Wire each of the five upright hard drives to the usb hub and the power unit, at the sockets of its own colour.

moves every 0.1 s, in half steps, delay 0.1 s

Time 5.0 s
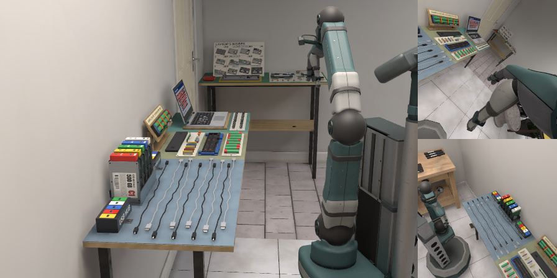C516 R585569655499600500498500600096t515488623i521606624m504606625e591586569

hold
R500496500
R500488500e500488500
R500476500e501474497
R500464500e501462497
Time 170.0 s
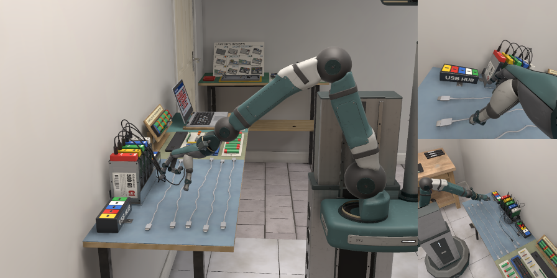C516 R469636606466592479421484560058t515497624i516596625m507544575e583545584

B445500499
B440500499
B436500500
B433500500
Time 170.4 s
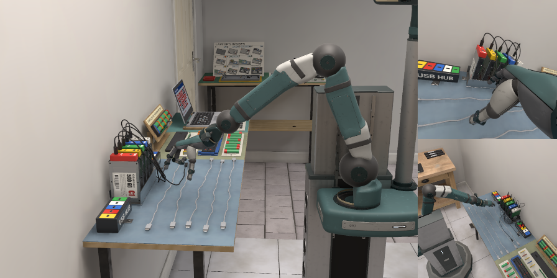C516 R471636629466592479421484560058t515497624i516596625m507544575e585545607

B432500500
B432500500
B433500500
B436500500
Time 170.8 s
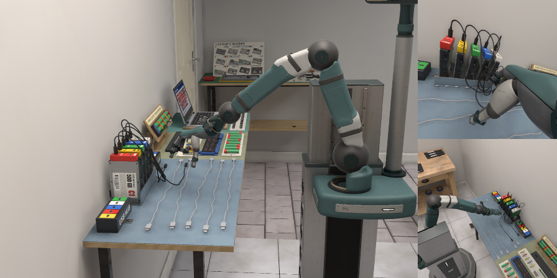C516 R473636659466592479421484560058t515497624i516596625m507544575e587545637

B440500500
B445500500
B452500500
B460500501
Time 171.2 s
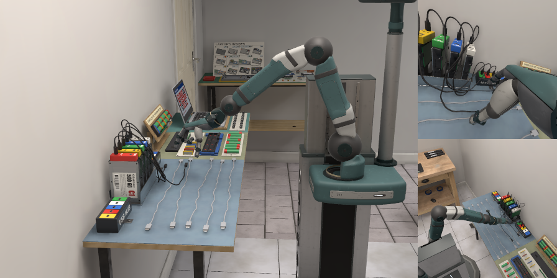C516 R475636685466592479421484560058t515497624i516596625m507544575e589545663

B468500501
B478500500
B488500500
hold
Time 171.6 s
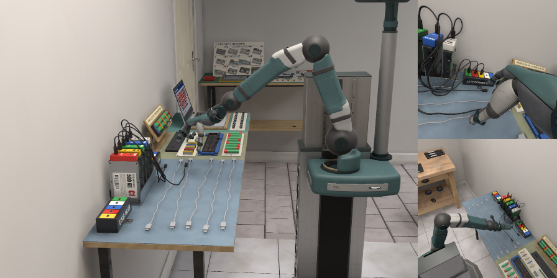C516 R476636700466592479421484560058t515497624i516596625m507544575e590545678

hold
R497502502502498499500 B500500500
R492504506504496495500
R485506510509492492500
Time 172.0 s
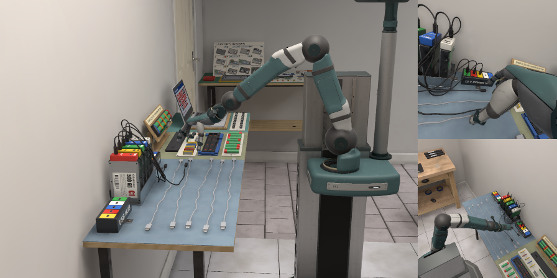C516 R476636701466592479421484559058t515497624i516596625m507544575e590545679

R480510513512488489500
R475512517516484484500
R472514519518478481500
R471514517520476479500
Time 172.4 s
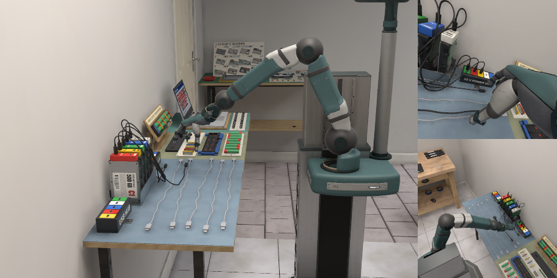C516 R472638704476596485415487551058t515497624i516596625m507544575e584547681

R471512517518476481500
R473512518518476481500
R473514518518474481500
R471514517517474482500
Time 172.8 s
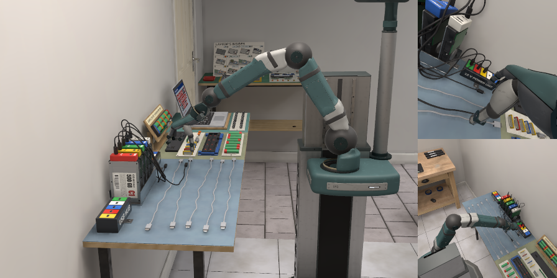C516 R466641708493600496406495533058t515497624i516596625m507544575e575552683

R471514517517474482500
R473514518513476484500
R475516517513480487500
R482520512507486493500
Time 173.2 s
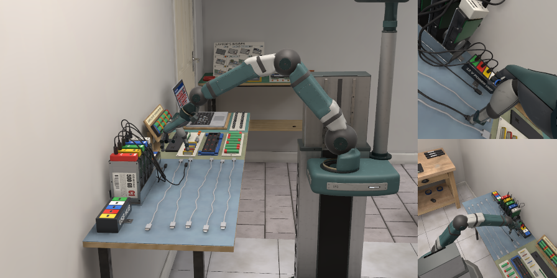C516 R461644712507599508401505514058t515497624i516596625m507544575e566558686

R490524507504494495500
R498526504
R500528500
R502532499
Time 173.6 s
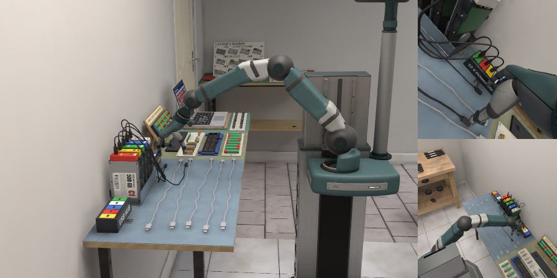C516 R458649715511599512401510508058t515497624i516596625m507544575e561562688

R500532500
R500530500
R500528500
R506524498
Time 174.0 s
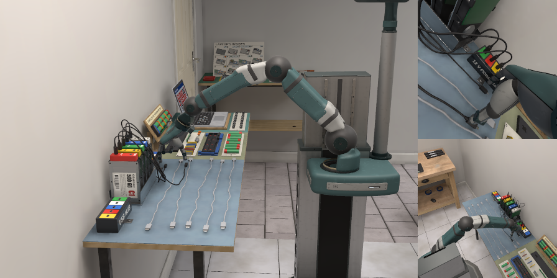C516 R458656715510599512401510508058t515497624i516596625m507544575e559564688

R512520499
R519510499
R525502498
R527500497
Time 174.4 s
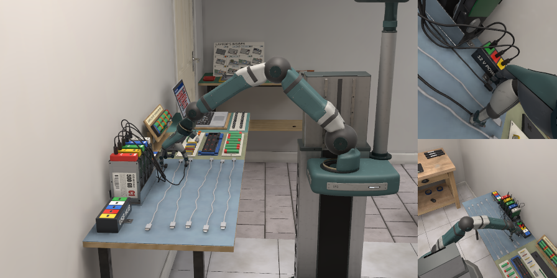C516 R461660714510599512401509508059t515497624i516597625m507544575e559564688

R528500498500502500500
R526500499
R521498498
R510490501
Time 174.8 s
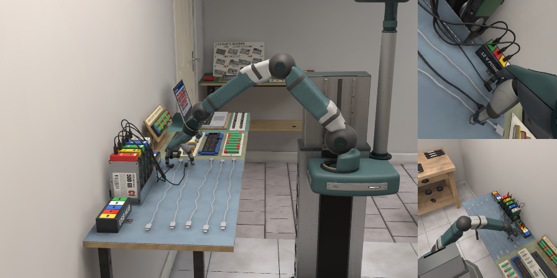C516 R466660714510599512401509509059t515497624i516597625m507544575e563561688

R501480502t500506500i499493500
R497474499t501510496i500487490
R497472499t500511491i500487488
R493474500t500512485i501488484
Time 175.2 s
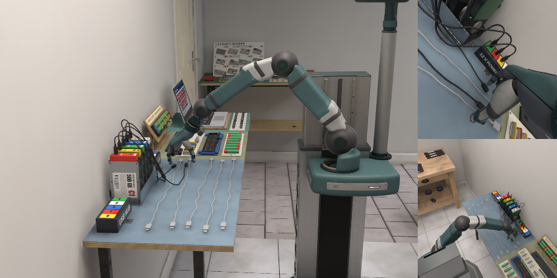C516 R467657714510599512401509509049t515502624i515589624m507544575e565559687

R489478502501498502500t500510486i501490490
R484484501503496505500t501512490i501490495
R478488500504494507500t501512495i501491498
R474494501507492507500t502513498
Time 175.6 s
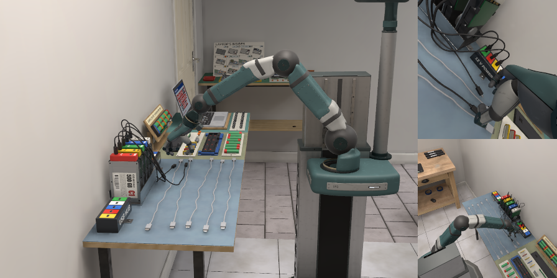C516 R465652714509599514401508507027t516517608i516574608m507544575e566558687

R474498501508492509500i501495500
R481500501506494508500t501503500i500499500
R487500499503496505500t499495499i500497499m500500499
R490500499502496503500t499498500i500497500
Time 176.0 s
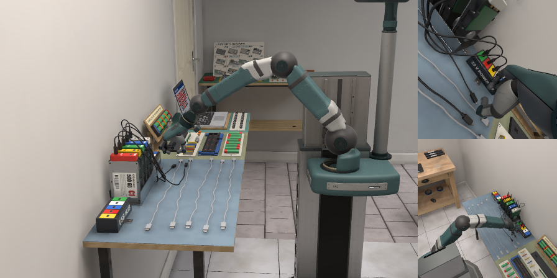C516 R460651714502598519400502502012t518529607i517567608m507544575e564560687

Rt500501500
hold
R500498500500500500500
Rt501503498i501495498m500500499
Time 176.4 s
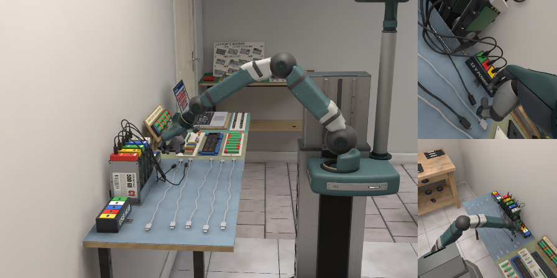C516 R458651714500598520400500501011t517528606i518564608m507544574e564560687

R500500500t500502500i500499500m500500501
Rt500502499i500497499m499500500
Rt500500501i500502501m500500501
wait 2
R498514497497504499500t500501500
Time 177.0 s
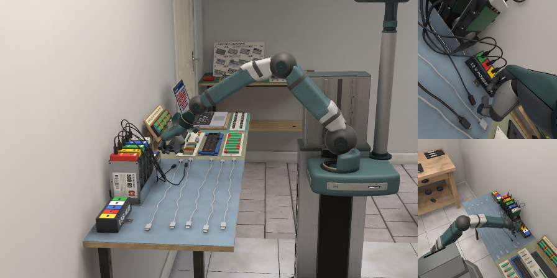C516 R458651715500598520400500501008t518530606i518563607m507544574e564560687

R497530492494508502500
R495542489491510501500
R495548489488512501500
R496544491491510501500
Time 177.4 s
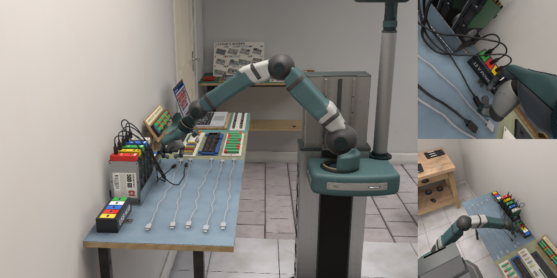C516 R458657713501599516400500505008t518531606i518564608m507544574e561562687

R498536494
R501528497
R500524500
R500514500
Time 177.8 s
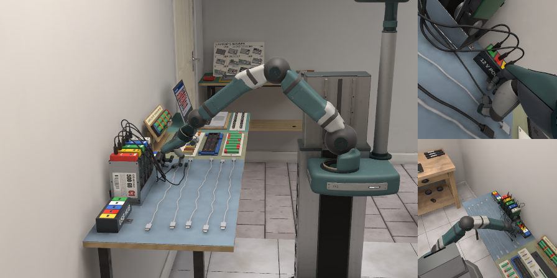C516 R457665711501599512400500510008t518531606i518564608m507544574e558565687

hold
hold
Rt500505500i500496500
hold
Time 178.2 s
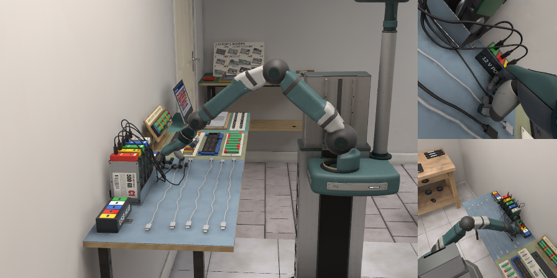C516 R457666711501599512400500510008t517531606i518564607m507544574e557566688

Ri500496500
Ri500496501
Ri500496501
Rt500501500i500495500
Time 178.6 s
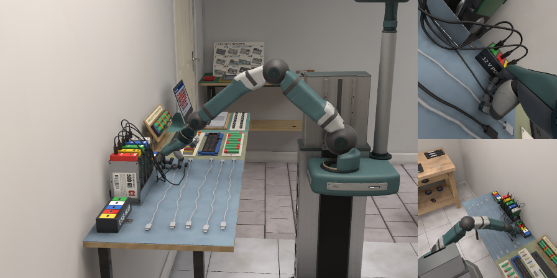C516 R457666711501599512400500510001t517536606i518560608m507544574e557566688

Rt500496500i501495500
Ri501495500
Ri500495500
Ri500495500
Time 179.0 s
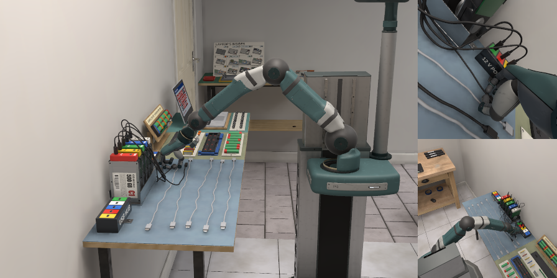C516 R457666711501599512400499510002t517533606i519555608m507544574e557566688

Rt500502499i500499499m500500499
Rt501505498i501497498m500500497
Rt501506498i501497498
Rm500500497
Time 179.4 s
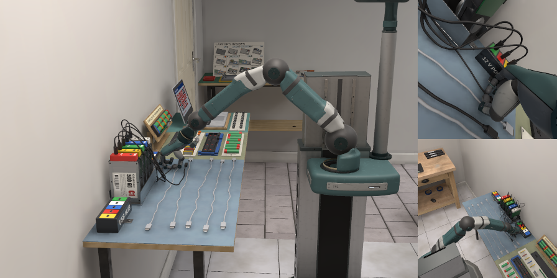C516 R457666711501599512400500510000t518535605i519553607m507544572e557566688

Rt500504499i500497499m500500497
Rt500504499i500496499m500500497
Rm500500497
Rm500500497
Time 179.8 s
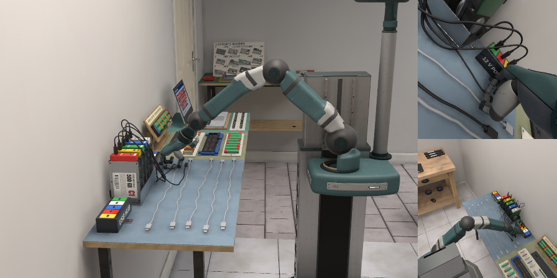C516 R457666711501599512400500510000t518536605i519552607m507544569e557566688

Rt501504498i501496498m500500497
R501500502t501507497i501494497m500500497
R501488502t502514493i503487492
R501472502t503521487i504481486m500501499
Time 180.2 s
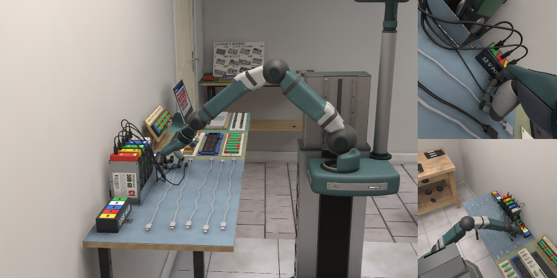C516 R457666711501599512400500510000t518537605i519552607m507544565e557566688

R501456502498502501500t503518489i504484488m500501499
R501448502498504504500t502515492i503487491m500501498
R501450502492514510500t501511495i502490494m500501498
R502456503487522516500t501508497i502492496
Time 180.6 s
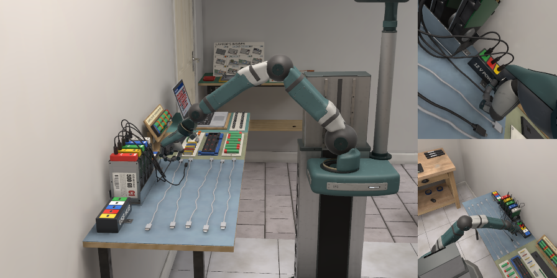C516 R457657712499599510401498513000t518538606i519551608m507545563e561562687

R502460506485526520500t500505498i501494497m500499501
R503464505483526521500t500504498i501496497m500499503
R503468505483526521500t500505498i501495497m499499504
R503468505481524522500
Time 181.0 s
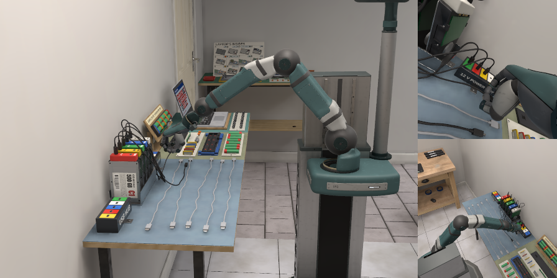C516 R457648712485599499407486533000t517537606i519552608m507544565e567558686

R502470503481524522500t501506497i501494496
R502470503481522522500
R503470505481522522500t501507496i502493495
R503472505478522522500
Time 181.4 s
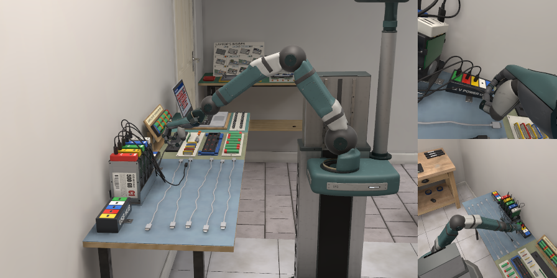C516 R457641713467594490417477551000t517537606i519552608m506544566e572554685

R502472503477522523500t501508496i501492495m500500499
R501474504478520524500t501509496i499492495
R499476506480518523500t500506498i497495497
R499474506478518524500t500505498i498496497m500500501
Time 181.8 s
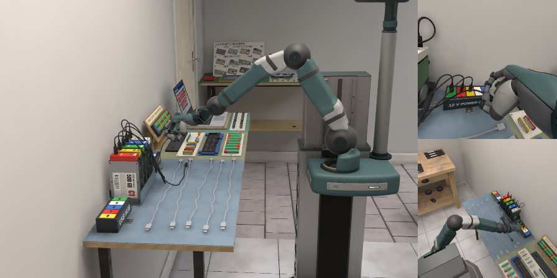C516 R457635713449584481431473567000t517538606i521551608m506544566e575552685

R498476504477516523500
R493476504477516523500t502504498m500500502
R488480508476514526500m500500502
R484486508475514527500
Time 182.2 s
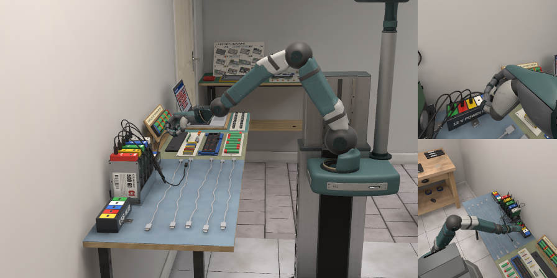C516 R455629714433569475445475580000t517538606i520552608m506544567e577551685

R480498509473512525500
R475510510475512524500t501506497i500494496
R475518510475510527500
R476524507475510527500t501507497i501493496m500500499
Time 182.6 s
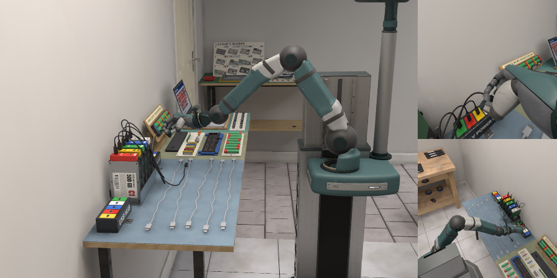C516 R450628716419550470457482588000t517538606i519552608m506544568e572554686

R476528507475508527500i502492495
R474528508473506525500t502508496m500500498
R472528509475506524500
R471526507478504522500t502509496i502491494m500500498
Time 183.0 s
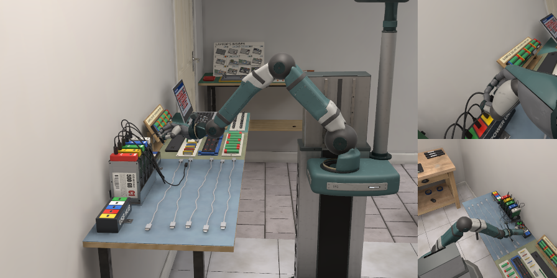C516 R443633717409527467464493593000t517538606i519552609m506544567e563561689

R465524509486502514500
R460522512t502510495i502490493m500500498
R466516511
R476510507500500500500
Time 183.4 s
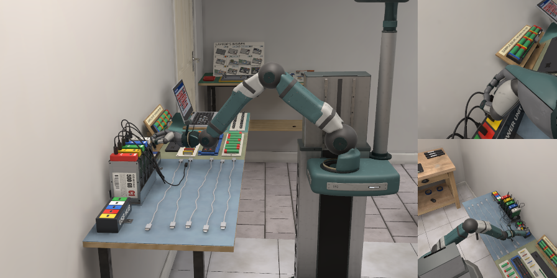C516 R435638719407516466465498594000t517538606i519552609m506544565e554570691

R483504504
R491504504t502511494i502489492m500501499
R495502503
hold
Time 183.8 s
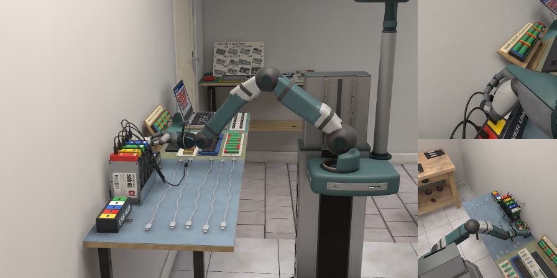C516 R432639720407516466465498594000t517538606i519552609m506545564e552573692

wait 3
R500500500498500501500
R500500500498500504500
R502500499499500506500
R503502501497500507500
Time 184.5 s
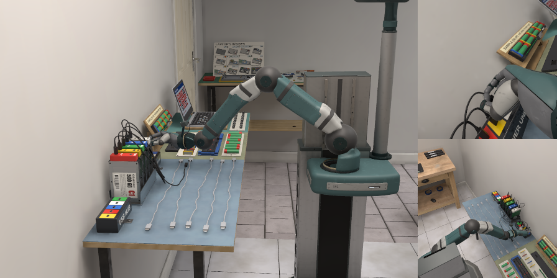C516 R432639720407514466466498594000t517538606i519552609m506545563e551574692

R501502502496500505500
R500502500496500505500
R500502500496500505500
R501502502499500506500
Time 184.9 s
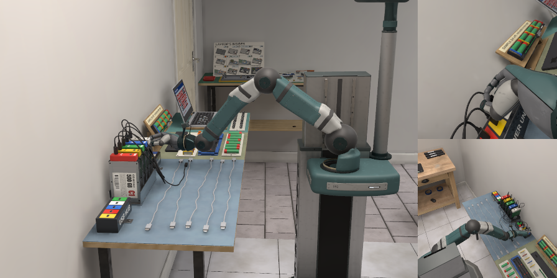C516 R432640720406510466466499594000t517538606i519552609m506545563e550575693

R501500502499500506500
R500502500496500505500
R500502500497500507500
R501502502496500508500
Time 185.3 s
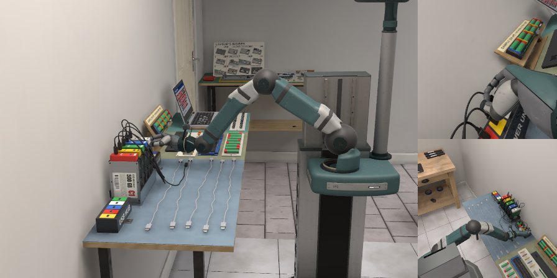C516 R432640720406505466466500594000t517538606i519552609m506545563e549576693

R503504501493500512500
R503506501491500518500
R501508502491500518500
R501510502495500511500
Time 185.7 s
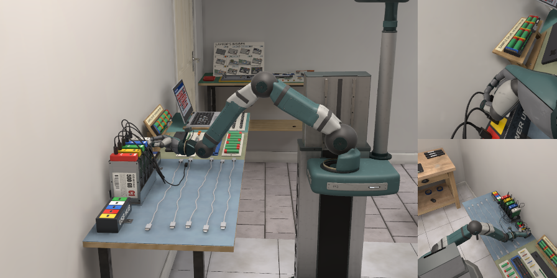C516 R433640720406495466466501594000t517538606i519552609m506545563e547580694

R503510501498500504500
R500510500
R500510500
R503510501
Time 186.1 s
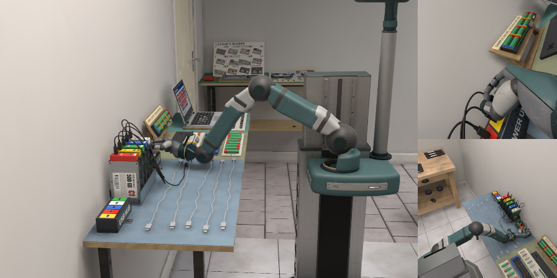C516 R433642721406489466466502594000t517538606i519552609m506545563e545583694

R506512501501500497500t502513493i503487491m500500499
R504514502503500493500t503515491i504485489
R501516502503500491500t503517489i504483487
R500518500t503519487i504481485
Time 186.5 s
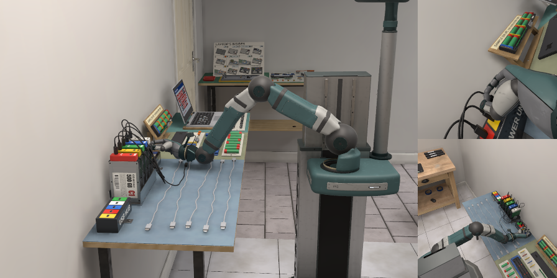C516 R433643721406491466466501594000t517538606i519552609m506545563e545583694

R502522499t504522485i505480483
R503526501t504524483i505478480
R501528502
R500524500
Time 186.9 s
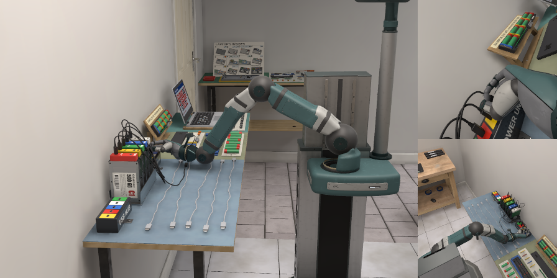C516 R433645721406493466466501594000t517538606i519551609m506545562e545583694

R500530500
R498502501499500498500
hold
hold
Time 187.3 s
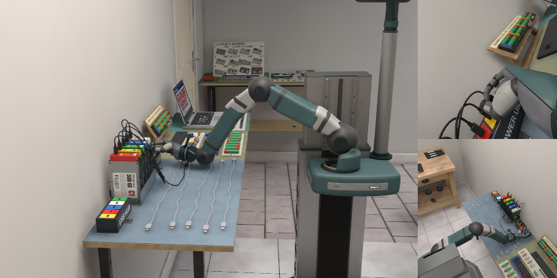C516 R433645721406493466466501594000t517538606i520551609m506545562e545583694

Rt504522485i505479482
Rt503520487i504481485m500500501
Rt503517489i504483487
R503504501501500497500t502516490i503485488m500500502
Rt502508495i502494494m500498503
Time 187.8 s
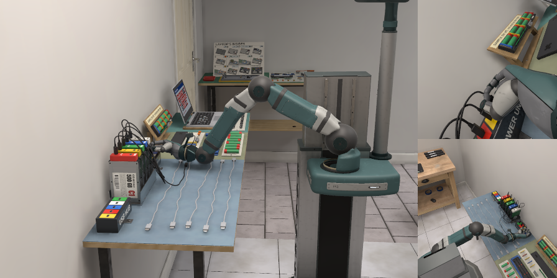C516 R433645721406493466466501594000t517538606i519551609m506545563e545583694

Rt501497501i500506498m500499508
R500502500t500493500i498511499m500498508
Rt499492501i495512500m500500507
Rt499494500m500500504
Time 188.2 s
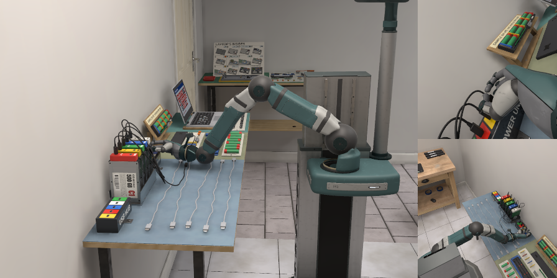C516 R434645721406494467466502594001t518534606i520559607m506543571e546583694

Rt500498500i499502500
hold
R504500502i500499500
R512498504500502500500
R522496507
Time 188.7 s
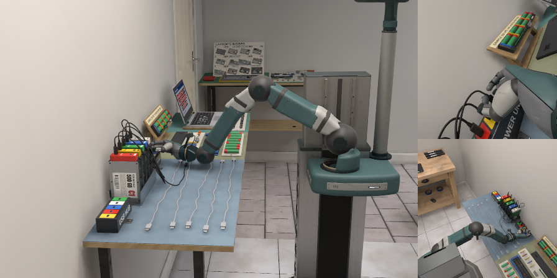C516 R434645721406494467466502594007t518531606i518563608m506543574e546582694

R531492510500504500500
R539490512500504500500
R546484515500504500500
R542486513502504496500t499490501i499511500
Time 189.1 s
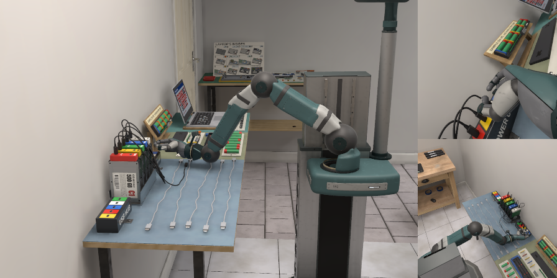C516 R440644723405494469469502595007t518531606i518563608m506543574e549578695

R531494506509504489500t497483506i497522509
R521502503517502482500t497479512i498520511
R523504502520502477500t497485511i499512509
R524504500523500473500t498491507i500505505
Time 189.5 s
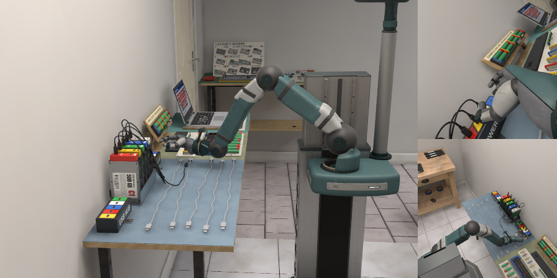C516 R447643725404504471471498596031t516516613i515581616m506543574e554572695

R522504500523498470500t498497502i500502502
R520504501523498470500
R522504500524496472500t502500500
R519502499524494472500
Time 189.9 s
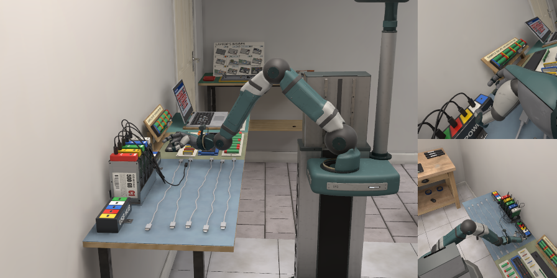C516 R453644726408529474469487594042t513507619i515586620m506543574e560565694

R517502500523494470500
R517502500522492471500
R517502500522492471500
R517504500522490471500
